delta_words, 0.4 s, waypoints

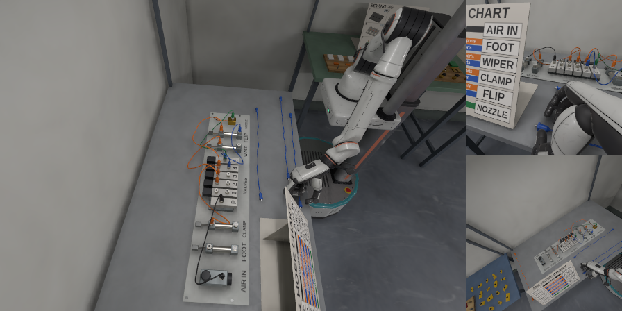R 331 888 422, -4 84 -54, -100 0 7, 17, tips 25 40 154, 24 95 156, 9 62 105, -14 57 94, -30 55 85. Base. Camera 903, 5 80 59, 100 -6 0

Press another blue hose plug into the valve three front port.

R left 2 down 15 away 1 tipaway 0 close 5t500503500i501493500m500500500r500500500l500500500 B500500500
